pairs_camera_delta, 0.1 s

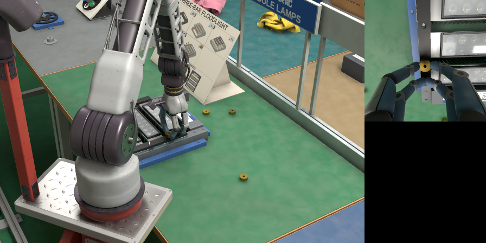R -27 31 1832, 0 83 56, -51 -48 72, 18, tips 18 -17 146, 18 17 146, -18 5 142, -18 -6 142. Base. Camera 1128, 0 -83 -56

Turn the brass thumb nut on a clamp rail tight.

position x=+2 y=+5 z=-7 rotation rx=+0.0 ry=+26.5 rz=+17.9 grip=-14 thumb thumb_x=+0 thumb_y=+18 thumb_z=-7 index index_x=+0 index_y=-23 index_z=-11 middle middle_x=+0 middle_y=-11 middle_z=-7 ring ring_x=+0 ring_y=+11 ring_z=-7 | base forward=+0 left=+0 turn_left=+0.0
